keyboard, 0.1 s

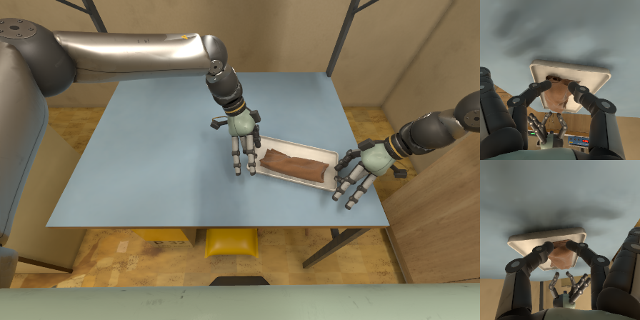R 288 536 329, -49 87 9, -29 -6 -96, 18, tips 0 -19 145, 23 102 130, 0 17 147, -23 101 131. L 47 528 410, 39 90 -19, 29 7 96, 26, tips 0 22 145, 23 -102 130, 0 -21 147, -23 -103 129. Base. Camera 576, 0 82 57, 100 0 0

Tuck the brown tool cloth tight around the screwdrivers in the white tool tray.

L> d5 r1 s1 k1 j1 z21 thumb 0 4 0 middle 0 -3 0
